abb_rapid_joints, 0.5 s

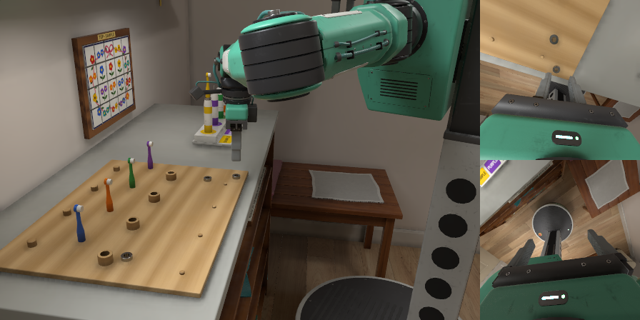R joints 117 46 -76 138 -52 97 -83, 301 -157 337, 0 0 -100, 0 -100 0, 110. L joints 82 89 -97 140 79 -81 84, 337 377 74, 0 0 -100, 53 -85 0, 36. Torso joints 651. Base. Camera -154 1152 426, 49 -79 -38, -85 -53 2
T_ROB_R: MoveAbsJ [116.9,45.6,-75.6,138.0,-52.2,97.1,-82.8], vmax, fine, tool0;
T_ROB_R: g_MoveTo 110.0;
T_ROB_L: MoveAbsJ [82.4,89.4,-96.7,140.2,78.7,-80.9,83.7], vmax, fine, tool0;
T_ROB_L: g_MoveTo 35.6;
Set_torso [650.5];
Set_base [0.0,0.0,0.0];

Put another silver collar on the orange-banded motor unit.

T_ROB_L: MoveAbsJ [79.7,90.8,-98.5,139.9,75.3,-78.0,82.7], vmax, fine, tool0;
Set_base [-0.1,0.1,0.0];
